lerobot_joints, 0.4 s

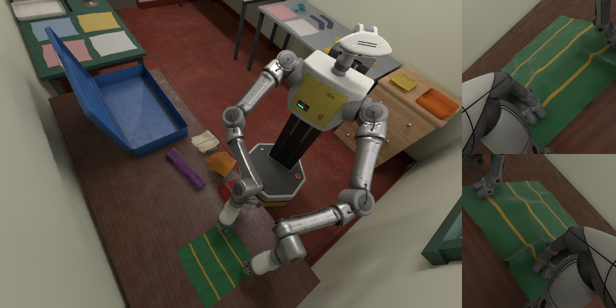R joints 67 16 -69 67 40 -67 62, 773 33 804, -9 -1 -100, 99 11 -9, 42, tips 14 22 134, 25 80 136, 7 80 136, -11 43 71. L joints 59 36 -52 65 59 -57 12, 822 224 804, -8 4 -100, -91 40 9, 42, tips 14 -22 134, 25 -80 136, 7 -80 136, -11 -43 71. Torso joints 677. Base. Camera 1036 93 1776, -48 -25 -84, -64 76 14
{"right_j1.pos": 67.0, "right_j2.pos": 16.4, "right_j3.pos": -68.7, "right_j4.pos": 67.4, "right_j5.pos": 40.2, "right_j6.pos": -67.3, "right_j7.pos": 62.4, "right_grip.pos": 40, "right_thumb_x.pos": 13.8, "right_thumb_y.pos": 21.7, "right_thumb_z.pos": 134.2, "right_index_x.pos": 25.1, "right_index_y.pos": 79.7, "right_index_z.pos": 135.6, "right_middle_x.pos": 6.8, "right_middle_y.pos": 80.1, "right_middle_z.pos": 135.6, "right_ring_x.pos": -10.6, "right_ring_y.pos": 43.2, "right_ring_z.pos": 71.1, "left_j1.pos": 58.7, "left_j2.pos": 35.6, "left_j3.pos": -52.5, "left_j4.pos": 64.6, "left_j5.pos": 59.3, "left_j6.pos": -57.2, "left_j7.pos": 12.4, "left_grip.pos": 41, "left_thumb_x.pos": 13.8, "left_thumb_y.pos": -21.7, "left_thumb_z.pos": 133.9, "left_index_x.pos": 25.5, "left_index_y.pos": -80.1, "left_index_z.pos": 136.0, "left_middle_x.pos": 6.8, "left_middle_y.pos": -80.0, "left_middle_z.pos": 135.5, "left_ring_x.pos": -10.9, "left_ring_y.pos": -43.3, "left_ring_z.pos": 71.5, "t1.pos": 677.4, "forward.pos": 0.0, "left.pos": 0.0, "turn_left.pos": 0.0}

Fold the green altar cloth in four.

{"right_j1.pos": 67.0, "right_j2.pos": 16.1, "right_j3.pos": -68.6, "right_j4.pos": 66.0, "right_j5.pos": 41.0, "right_j6.pos": -66.7, "right_j7.pos": 61.5, "right_grip.pos": 41, "right_thumb_x.pos": 14.1, "right_thumb_y.pos": 21.5, "right_thumb_z.pos": 134.3, "right_index_x.pos": 25.0, "right_index_y.pos": 79.6, "right_index_z.pos": 135.6, "right_middle_x.pos": 6.8, "right_middle_y.pos": 79.9, "right_middle_z.pos": 135.1, "right_ring_x.pos": -10.6, "right_ring_y.pos": 43.2, "right_ring_z.pos": 71.2, "left_j1.pos": 59.3, "left_j2.pos": 34.5, "left_j3.pos": -52.9, "left_j4.pos": 62.8, "left_j5.pos": 59.6, "left_j6.pos": -57.2, "left_j7.pos": 11.6, "left_grip.pos": 40, "left_thumb_x.pos": 13.5, "left_thumb_y.pos": -22.7, "left_thumb_z.pos": 133.9, "left_index_x.pos": 25.5, "left_index_y.pos": -80.1, "left_index_z.pos": 136.0, "left_middle_x.pos": 6.8, "left_middle_y.pos": -80.0, "left_middle_z.pos": 134.7, "left_ring_x.pos": -10.9, "left_ring_y.pos": -43.3, "left_ring_z.pos": 71.6, "t1.pos": 677.4, "forward.pos": -0.1, "left.pos": 0.2, "turn_left.pos": 0.0}
